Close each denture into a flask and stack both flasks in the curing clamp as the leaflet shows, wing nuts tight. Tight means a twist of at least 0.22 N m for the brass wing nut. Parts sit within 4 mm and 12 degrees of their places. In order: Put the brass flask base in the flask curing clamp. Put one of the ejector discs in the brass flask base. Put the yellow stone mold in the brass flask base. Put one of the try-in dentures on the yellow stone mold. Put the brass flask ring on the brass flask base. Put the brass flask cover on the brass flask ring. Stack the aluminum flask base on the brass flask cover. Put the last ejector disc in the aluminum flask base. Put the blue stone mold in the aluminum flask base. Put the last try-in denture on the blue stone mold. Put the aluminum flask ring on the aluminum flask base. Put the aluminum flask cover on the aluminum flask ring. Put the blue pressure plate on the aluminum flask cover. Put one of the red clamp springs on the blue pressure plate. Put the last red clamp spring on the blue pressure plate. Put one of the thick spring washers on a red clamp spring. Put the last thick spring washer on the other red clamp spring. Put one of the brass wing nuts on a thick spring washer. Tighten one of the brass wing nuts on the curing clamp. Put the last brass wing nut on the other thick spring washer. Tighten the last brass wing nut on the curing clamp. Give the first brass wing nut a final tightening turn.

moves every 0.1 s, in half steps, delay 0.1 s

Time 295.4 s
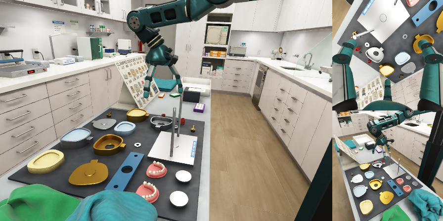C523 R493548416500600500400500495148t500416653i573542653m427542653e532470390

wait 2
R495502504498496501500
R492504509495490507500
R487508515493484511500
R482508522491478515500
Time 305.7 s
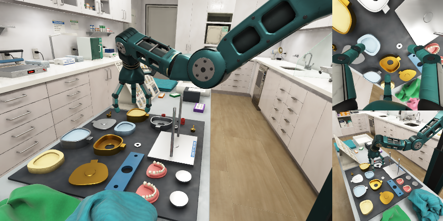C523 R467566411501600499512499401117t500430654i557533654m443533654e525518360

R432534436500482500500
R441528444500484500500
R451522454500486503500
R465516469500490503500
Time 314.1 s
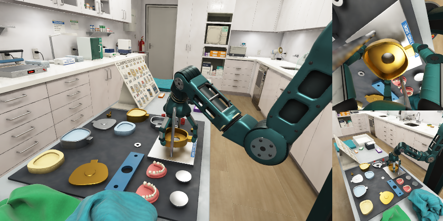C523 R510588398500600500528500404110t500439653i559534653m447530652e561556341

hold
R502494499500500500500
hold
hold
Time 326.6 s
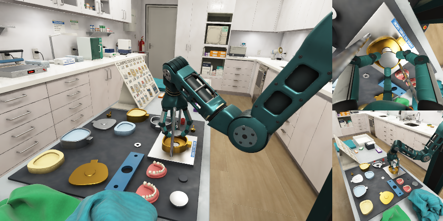C523 R510584398509599491508490401040t500473651i527515652m477514652e552552348

R502512499i458478471m540482473
R500512500i458478471m540482473
R500510500t500529486i458478471m540482473
R500508500i458478471m540482473
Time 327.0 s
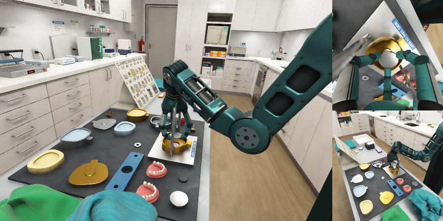C523 R510586398509599491508490401040t500473651i527515652m477514652e553553347

R500510500i458478471m540482473
R500510500i458478470m540482472
R500510500i458478470m540482472
R500510500i458478470m540482472
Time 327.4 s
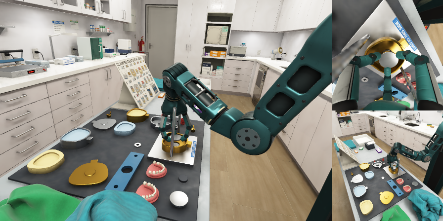C523 R510588398509599491508490401040t500473652i527515652m477514652e554553347

R500510500i458479471m540482473
R500510500i458479471m540483473
R500510500t500529486i458479471m540483473
R500510500i458479470m540483472
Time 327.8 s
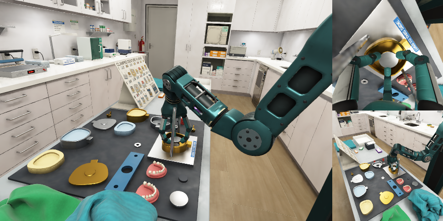C523 R510591398509599491508490401040t500473652i527515652m477514652e554553346

Ri458478470m540483472
Ri458479471m540483473
Ri459479472m540483473
Ri458479472m540483473
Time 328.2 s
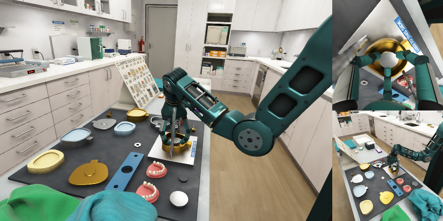C523 R510592398509599491508490401040t500473652i527515652m477513652e554553346

R500502500t500522490i466483481m531485482
Rt500508498i487494496m512495496
Rt500499500i500500501m499500500
Rt500499500i501500500
Rt500499499i501501499m499501499
Rt500498500i501501499m498501500
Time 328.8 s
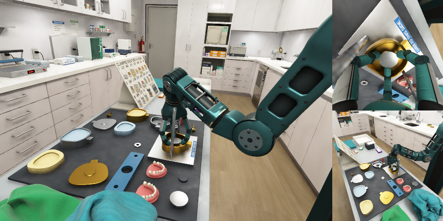C523 R510592398509599491508490401044t500471652i529516653m475514652e555553346

Rt500498499i502501499
Rt500498500i501501500m497502501
Rm496502501
R499496498
